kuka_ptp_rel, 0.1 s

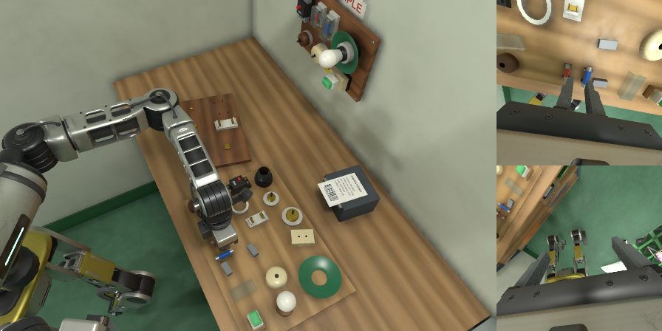R joints 149 44 -117 105 -47 98 -126, 352 -197 331, 0 0 -100, 0 -100 0, 110. L joints 86 35 -88 95 -93 91 92, 467 136 77, -1 0 -100, 54 -84 0, 21. Torso joints 346. Base. Camera 576 -224 933, -6 57 -82, 100 9 -1

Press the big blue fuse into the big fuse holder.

R: PTP_REL {A1 0.00, A2 0.08, A3 -0.02, A4 0.02, A5 -0.03, A6 0.00, A7 -0.04}
L: PTP_REL {A1 -0.45, A2 -0.40, A3 -0.28, A4 -0.22, A5 -0.43, A6 -0.46, A7 0.20}
